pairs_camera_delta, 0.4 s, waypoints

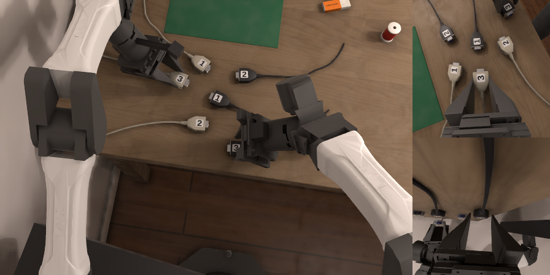R 70 22 861, -78 14 62, -3 97 -26, 44. L -61 -126 880, 44 43 79, -43 87 -23, 30. Camera 856, 0 -25 -97

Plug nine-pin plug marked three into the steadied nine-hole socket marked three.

R: position x=-2 y=+2 z=+5 rotation rx=+0.5 ry=+0.0 rz=-0.1 | L: position x=+0 y=+0 z=+0 grip=-10
